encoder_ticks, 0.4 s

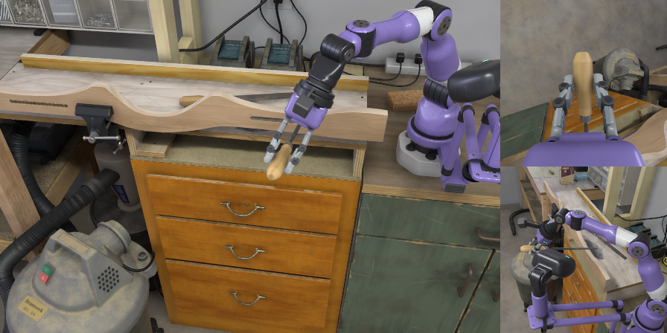R joints -48 25 64 -2 55 146, 326 364 160, 38 44 -81, 92 -20 32, 26. Camera 252 1018 734, 14 -73 -67, -99 -17 -3
1506,2330,2779,2030,2679,3714,26

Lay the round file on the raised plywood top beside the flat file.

1628,2234,2859,2035,2721,3752,0
